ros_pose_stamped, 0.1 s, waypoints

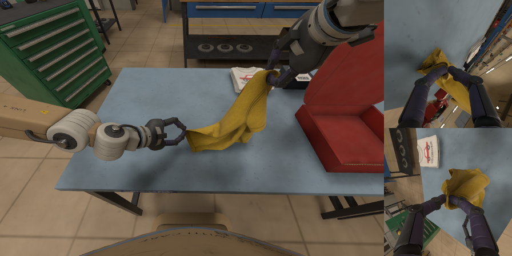R 421 -187 290, 57 0 -82, -82 0 -57, 0, tips 0 -10 144, 0 7 143. L 411 32 74, 54 -64 -54, 71 0 71, 0, tips 0 7 147, 0 -8 148. Base. Head 0 52. Camera 104 0 484, 61 0 -79, 0 -100 0
right_pose: {position: {x: 0.4213, y: -0.1870, z: 0.2897}, orientation: {x: -0.674, y: 0.675, z: -0.212, w: 0.212}}
right_gripper: {position: 0.0000}
right_thumb: {thumb_x: 0.0000, thumb_y: -0.0097, thumb_z: 0.1440}
right_index: {index_x: 0.0000, index_y: 0.0068, index_z: 0.1433}
left_pose: {position: {x: 0.4112, y: 0.0322, z: 0.0738}, orientation: {x: 0.708, y: 0.520, z: 0.031, w: 0.478}}
left_gripper: {position: 0.0000}
left_thumb: {thumb_x: 0.0000, thumb_y: 0.0072, thumb_z: 0.1469}
left_index: {index_x: 0.0000, index_y: -0.0080, index_z: 0.1480}
base: {forward: 0.0000, left: 0.0000, turn_left: 0.000}
head: {pan: -0.001, tilt: 0.907}

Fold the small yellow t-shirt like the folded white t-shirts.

right_pose: {position: {x: 0.4214, y: -0.1865, z: 0.2898}, orientation: {x: -0.674, y: 0.676, z: -0.207, w: 0.214}}
right_thumb: {thumb_x: 0.0000, thumb_y: 0.0089, thumb_z: 0.1336}
right_index: {index_x: 0.0000, index_y: -0.0195, index_z: 0.1280}
left_pose: {position: {x: 0.4112, y: 0.0345, z: 0.0801}, orientation: {x: 0.707, y: 0.522, z: 0.031, w: 0.476}}
left_thumb: {thumb_x: 0.0000, thumb_y: -0.0201, thumb_z: 0.1303}
left_index: {index_x: 0.0000, index_y: 0.0310, index_z: 0.1219}
base: {forward: -0.0004, left: -0.0001, turn_left: 0.000}
head: {pan: -0.006, tilt: 0.897}
